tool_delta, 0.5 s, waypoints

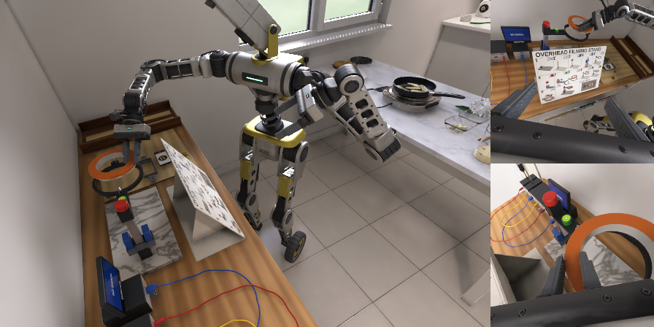R -422 555 715, -3 69 -72, -100 0 4, 24. L 76 403 667, -80 59 9, 6 -8 100, 110. Base. Camera 849, -3 64 77, 100 5 0

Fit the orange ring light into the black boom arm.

R483500530498502499476 L500500500 B500500500
